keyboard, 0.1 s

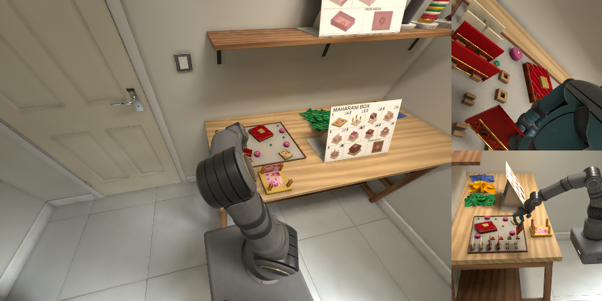R 86 556 512, 16 99 -5, 31 0 95, 0, tips 12 31 104, 17 43 105, 4 44 105. Base. Camera 681, 0 75 67, 100 0 0

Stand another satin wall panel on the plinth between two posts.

> d12 r3 s13 e6
